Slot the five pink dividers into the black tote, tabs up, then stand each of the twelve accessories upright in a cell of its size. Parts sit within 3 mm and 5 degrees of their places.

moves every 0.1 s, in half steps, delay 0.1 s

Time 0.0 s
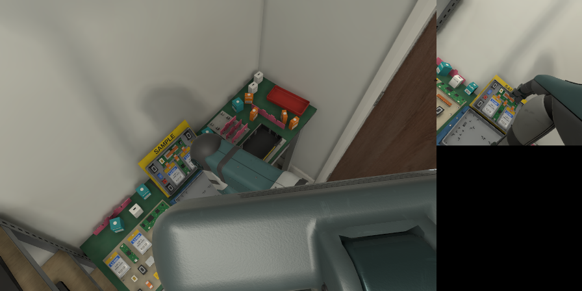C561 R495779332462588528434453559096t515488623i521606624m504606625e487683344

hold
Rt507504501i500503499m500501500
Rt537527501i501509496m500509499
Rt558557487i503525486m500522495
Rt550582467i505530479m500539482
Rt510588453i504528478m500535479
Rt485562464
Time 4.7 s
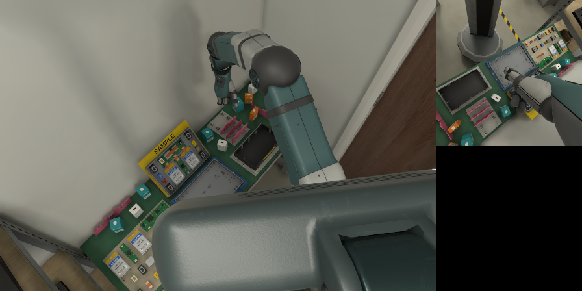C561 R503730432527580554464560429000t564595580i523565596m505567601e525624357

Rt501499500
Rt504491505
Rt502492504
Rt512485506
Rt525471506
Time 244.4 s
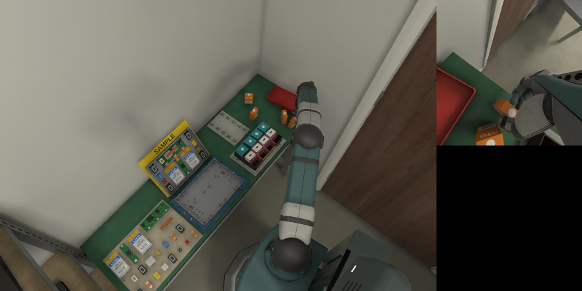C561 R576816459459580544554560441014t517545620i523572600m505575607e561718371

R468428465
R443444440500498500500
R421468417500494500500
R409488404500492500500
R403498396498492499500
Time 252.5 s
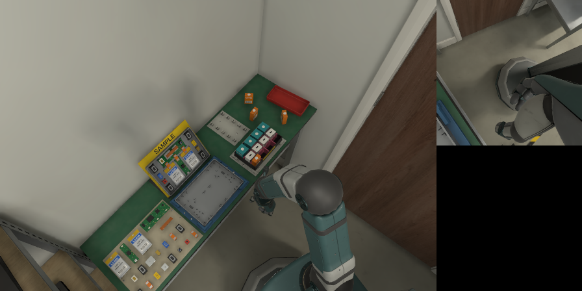C561 R531806350448580531569560459026t515533625i523573601m505575607e556668306

B470502441
B475502451
B480501461
B486501476
R498500499 B494501488
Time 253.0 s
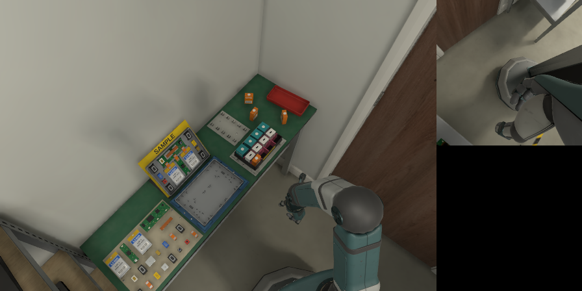C561 R554806344455580540560560447026t515533625i523573601m505575607e569668297

R496500501 B500501492
B506501484
R499500502 B512500468
R504500501 B517500452
B521499440
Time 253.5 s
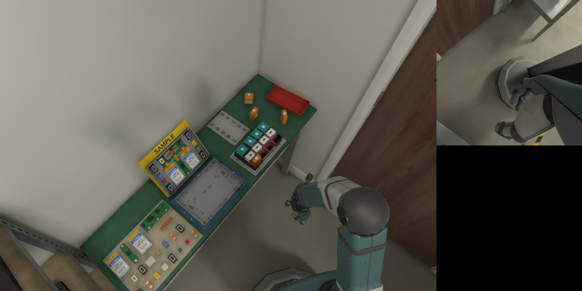C561 R560806348457580543556560444026t515533625i523573601m505575607e572668302

B524499431
B527499424
B528498420
R502500501500502500500 B528498418
R502500501 B527498422
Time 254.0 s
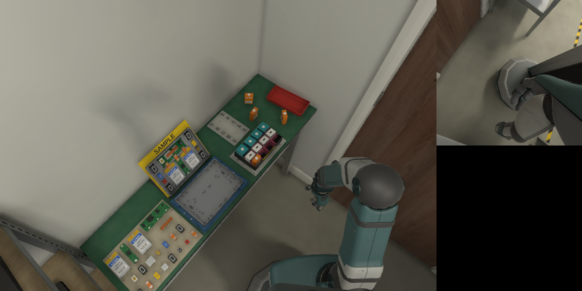C561 R585806364470580552540560431026t515533625i523573601m505575607e586668316

B525498430
B521499439
B517499451
B512499465
R498500499 B507500481
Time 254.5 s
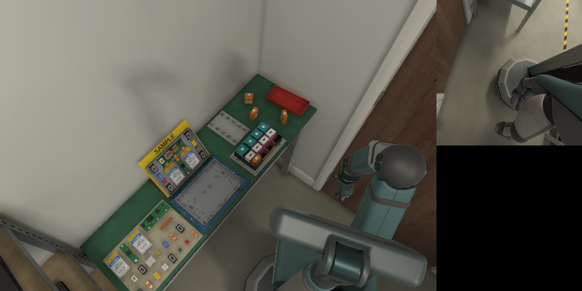C561 R610806371482580557524560424026t515533625i523573601m505575607e599668324

R498500499500498500500 B506500499
R496498499 B513500517
B525500534
B539501548
B550502560
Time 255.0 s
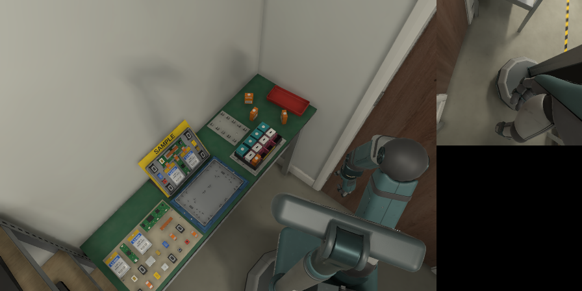C561 R607806380479580557528560425026t515533625i523573601m505575607e597668335

R499502504 B557503568
R497502501 B559504572
B558504571
B555503566
B548502556
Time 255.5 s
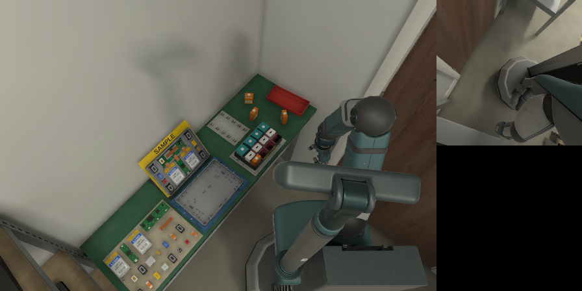C561 R583806412466580549545560434026t515533625i523573601m505575607e584668366

B537502545
R501498498 B524501530
B510500512
R503498497
hold
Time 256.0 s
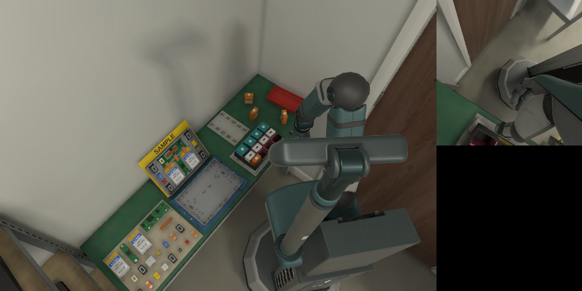C561 R570806425460580545553560440026t515533625i523573601m505575607e578668376

hold
hold
R495500507
R488500515500496500500
R468500537500492500500
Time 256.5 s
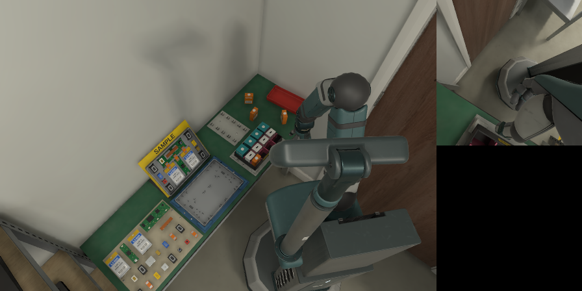C561 R570806425460580545553560440026t515533625i523573601m505575607e578668377

R448500562500488500500
R432500584500486500500
R424500594500484500500
R419500599500486500500
R419500599502486501500
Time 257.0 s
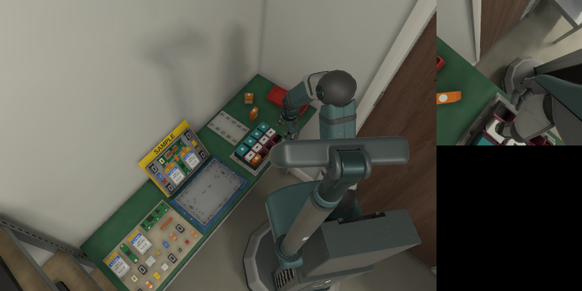C561 R554806444455580540559560446026t515533625i523573601m505575607e570676387

R421500599502488501500
R421502597502490501500
R426514589502492501500
R437526575502492501500
R459530549
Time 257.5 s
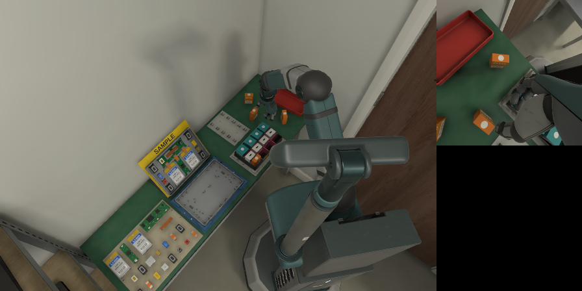C561 R533808468452580535564560452026t515533625i523573601m505575607e560691399

R480526527
R495514509
R499506502
hold
hold
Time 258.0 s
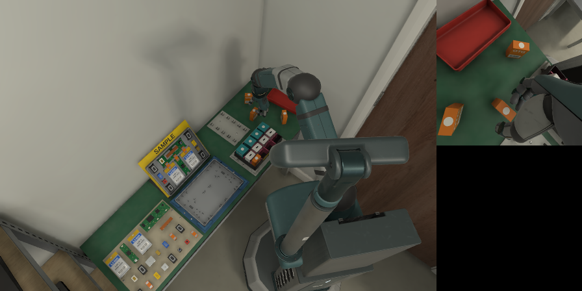C561 R529812473451580535565560453026t515533625i523573601m505575607e558696402

R501512498
R501526498
R500532500
R500528500
R497518501500498500500
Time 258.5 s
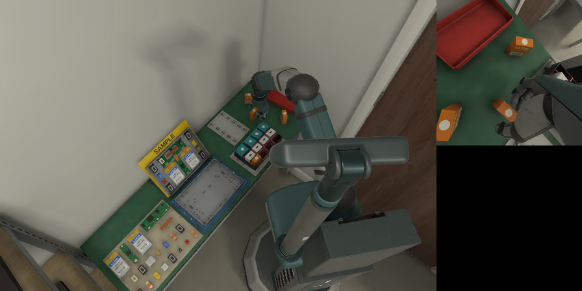C561 R529818473451580535565560453026t515533625i523573601m505575607e557699404

R495512502
R496506505
R499502502
hold
hold
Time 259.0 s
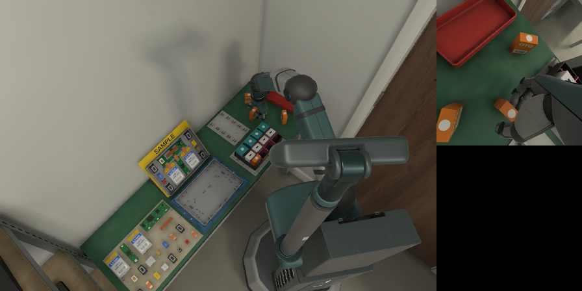C561 R528820473451580535565560454026t515533625i523573601m505575607e557701405

Rt500505499
Rt501509497
Rt501509497
Rt501509497
Rt501509497
Rt501509496
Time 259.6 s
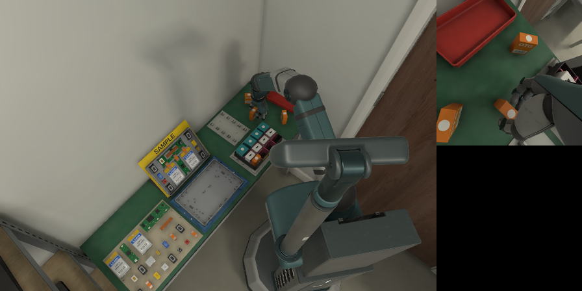C561 R528820473451580535565560454016t516543621i523573601m505575607e557701405

Rt501508496
Rt501508496
Rt501508496
hold
Rt502508496
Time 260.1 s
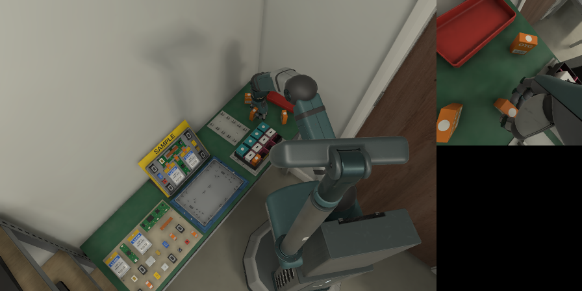C561 R528819473451580535565560454014t517546620i523574600m505577606e557700405

Rm500498500
hold
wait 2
R500500500
R500498500
R500494500
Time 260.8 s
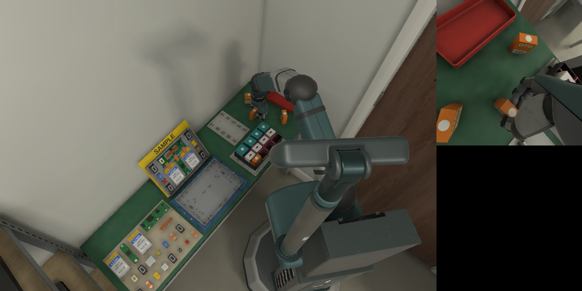C561 R528819473451580535565560454014t517546620i523574600m505576606e557700405

R500490500
R500486500
R500476500
R501450496
R501426485
